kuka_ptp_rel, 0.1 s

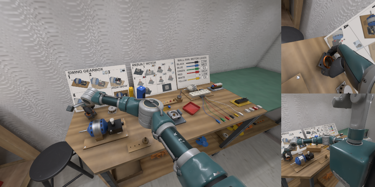R joints 81 -9 -86 54 64 -55 26, 628 259 870, -1 -1 -100, 76 65 -1, 54, tips 15 11 125, 24 80 125, 7 80 125, -10 41 58, -21 39 53. Torso joints 626. Base. Head -9 36. Camera 142 -13 1363, 80 -13 -59, -16 -99 0

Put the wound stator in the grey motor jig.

PTP_REL {A1 1.40, A2 0.58, A3 0.48, A4 1.24, A5 0.58, A6 -1.25, A7 0.96}
GRIP(38.8)
SET_little({little_x -0.5, little_y 1.1, little_z -0.7})
